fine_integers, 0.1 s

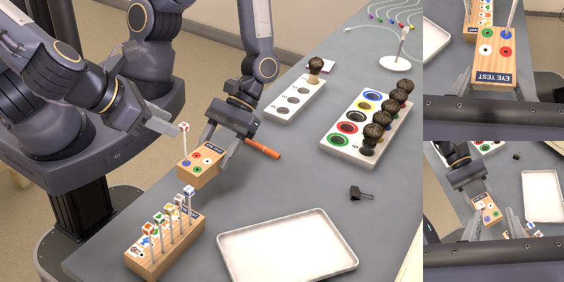R 361 -97 233, 37 65 -66, 87 -50 0, 36. L 379 16 81, -4 -75 -66, -100 5 0, 60. Camera 786 -548 695, -45 63 -63, 81 59 0
36147,-9713,23275,-21987,-12707,-9937,3563,37863,1588,8057,16688,-17567,7493,5983

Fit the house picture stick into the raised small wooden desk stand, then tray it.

36896,-8255,21815,-21996,-12696,-9963,3563,39209,1584,11192,17668,-16781,8050,4970
